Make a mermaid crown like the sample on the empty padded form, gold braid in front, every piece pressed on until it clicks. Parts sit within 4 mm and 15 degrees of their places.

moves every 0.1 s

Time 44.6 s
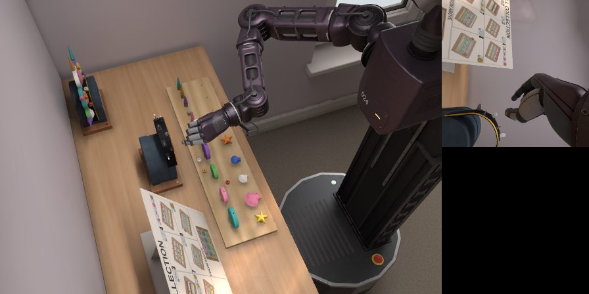C558 R479742409418557511461459418010t512524605i513554605m505537562r492534556l482533550e526717491

hold
hold
hold
R497496500498502497500
R493492501496504494500
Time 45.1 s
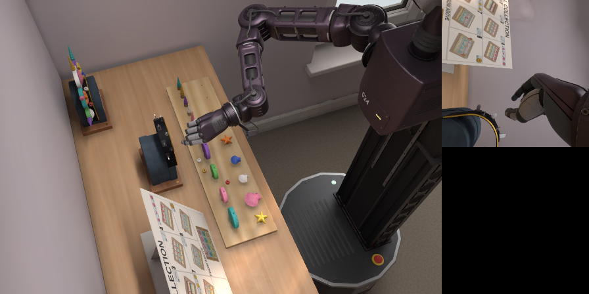C558 R478741409420559511458458420010t512524605i513554605m505537562r492534556l482533550e526717491

R489489502494506491500
R486487504492508488500
R484487506491509487500
R484489507491509486500
R485490508492510487500
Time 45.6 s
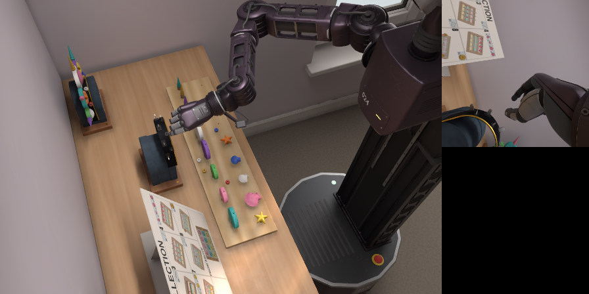C558 R471736412436576512439459432010t512524605i513554605m505537562r492534556l482533550e524712490

R485491509492510487500
R486492510492510487500
R487494511492510487500
R487496511492510487500
R488497511493510487500
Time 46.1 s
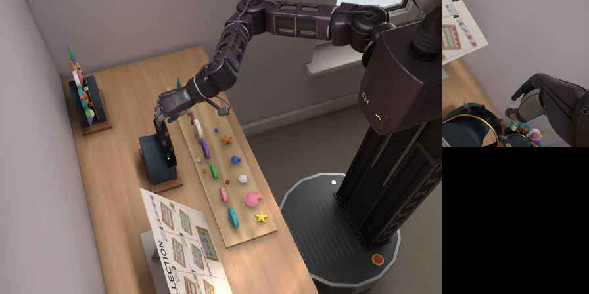C558 R463734418458590509419468451010t512524605i513554605m505537562r492534556l482533550e523708489

R489499512493511487500
R489501511493511488500e498494498
R490504511493511488500
R492506511493511488500
R495507508494510490500
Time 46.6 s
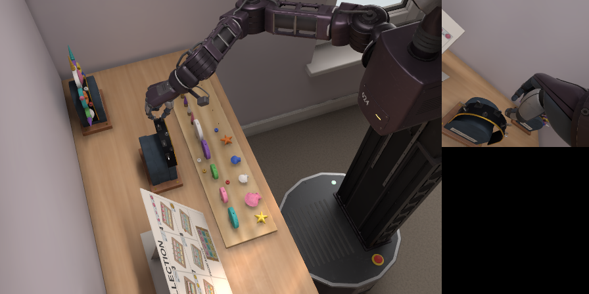C558 R458736424484599501404485474010t512524605i513554605m505537562r492534556l482533550e522706488

R497506505496508492500
R499505502497505495500
R500504500498503497500
hold
R501501500
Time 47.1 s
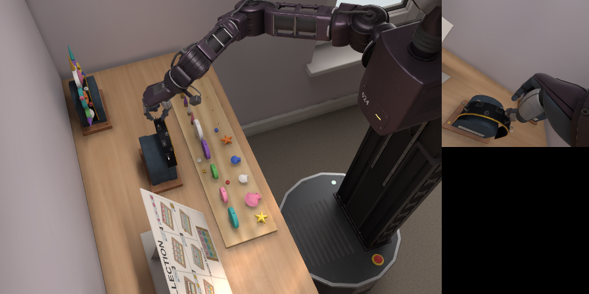C558 R457738425492600498402491482010t512524605i513554605m505537562r492534556l482533550e522707486

hold
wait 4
R502498500
hold
hold
hold
